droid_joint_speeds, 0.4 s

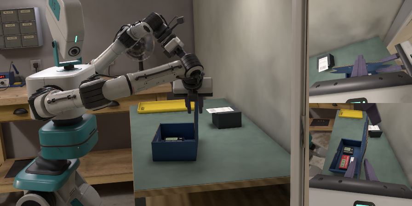R joints 106 39 -95 61 140 -82 -65, 573 -145 190, 0 71 -71, 100 -2 -2, 29. L joints 130 -4 -100 61 95 -80 64, 597 -61 304, 64 -1 -76, -1 -100 0, 0. Torso joints 275. Base. Camera 625 -1552 548, -14 96 -23, 99 12 -7

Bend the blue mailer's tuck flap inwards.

[0.01, 0.01, 0.00, 0.02, -0.02, 0.01, 0.00, 0.84, 0.00, 0.00, 0.00, 0.00, 0.00, 0.00, 0.00, 1.00, 0.000, 0.000, 0.000, 0.000]
